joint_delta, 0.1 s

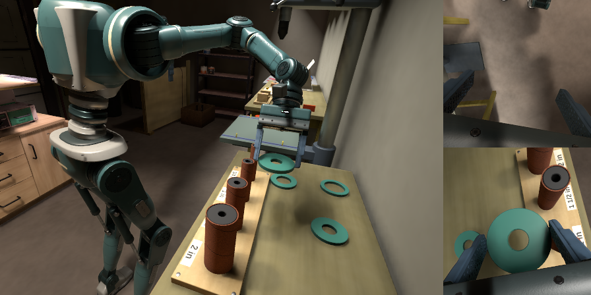R joints 100 15 102 110 60 49 49, 94 -617 165, -50 -18 -85, -34 94 0, 82. L joints 97 27 -83 120 -80 96 -86, 334 54 242, 0 0 -100, 0 100 0, 110. Torso joints 464. Base. Camera -367 -781 408, 74 52 -43, 59 -80 6

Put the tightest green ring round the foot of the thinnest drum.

R476445481494468601637494 B500500500
